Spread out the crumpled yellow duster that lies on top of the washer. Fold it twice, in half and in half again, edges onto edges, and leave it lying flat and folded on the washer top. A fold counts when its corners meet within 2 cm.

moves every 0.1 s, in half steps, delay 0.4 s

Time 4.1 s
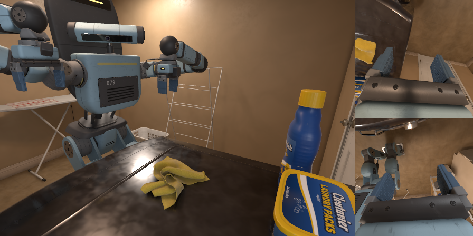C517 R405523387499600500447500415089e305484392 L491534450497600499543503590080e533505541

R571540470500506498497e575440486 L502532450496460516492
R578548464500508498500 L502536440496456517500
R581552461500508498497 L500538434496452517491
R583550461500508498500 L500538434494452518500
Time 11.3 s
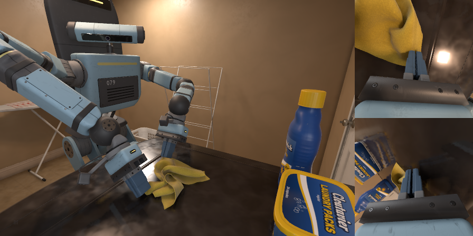C517 R482579349557574466436567538002e375484370 L493578394477587455414504551002e513536515

R530418487507500511500 L551418498492500485500
R534420488507500511500 L557420498491500488500
R537422491507500511500 L562422501491500488500
R539424490507500511500 L567424498492500485500
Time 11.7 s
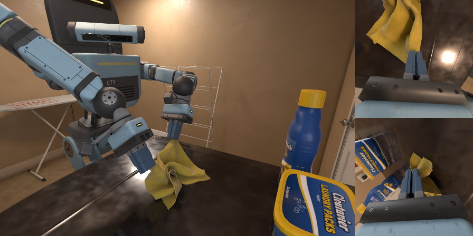C517 R485560348552579469432561541002e378470376 L499560395483586451415512551002e516525517

R541430490507500511500 L569430495492500485500
R543436489504500509500 L572436493493500487500
R547438490504500509500 L578440491493500487500
R548446492504500509500 L576446492493500489500
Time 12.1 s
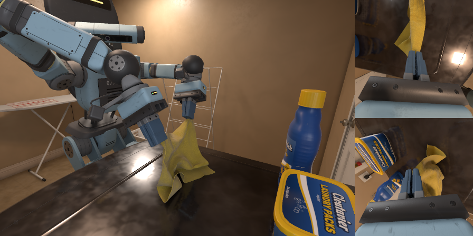C517 R493542345545585473427553544002e380467378 L512542395492584446417524550002e519515519

R538458495504500507500 L565458494494498491500
R528472497503500505500 L546472495496498493500
R514486497 L524484496497500495500
hold
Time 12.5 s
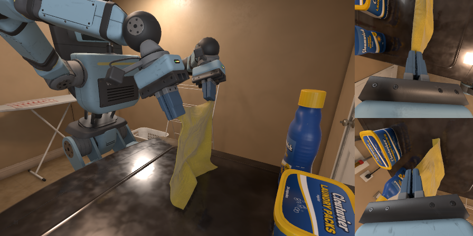C517 R502527343539589477423545546002e390466381 L528527394500581442420535549002e517507518

R500500500
hold
hold
hold
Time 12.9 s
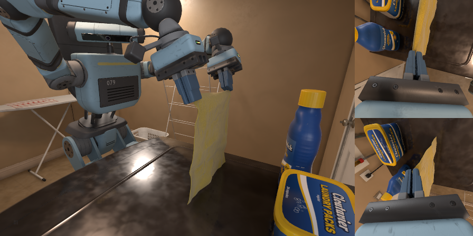C517 R509520342535591479421541547002e398465383 L538520393504579439422540547002e514504516

hold
R496500499
hold
hold
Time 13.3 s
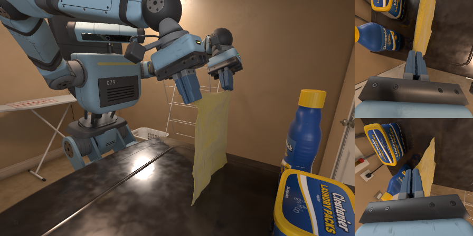C517 R509520343535591479422541547002e398465383 L539520393505579439422541547002e515504516

hold
hold
hold
R481508513 L480508511
